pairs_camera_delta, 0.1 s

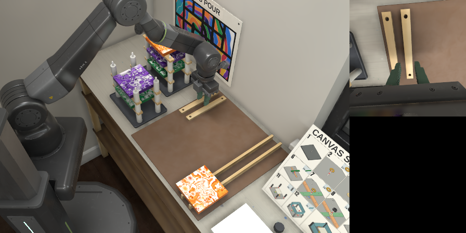R 113 -69 1392, -1 63 78, 60 63 -50, 30. Base. Camera 1919, 0 -63 -78

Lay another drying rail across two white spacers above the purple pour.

position x=+7 y=+4 z=+7 rotation rx=+0.0 ry=+1.1 rz=+0.8 | base forward=+0 left=+0 turn_left=+0.0
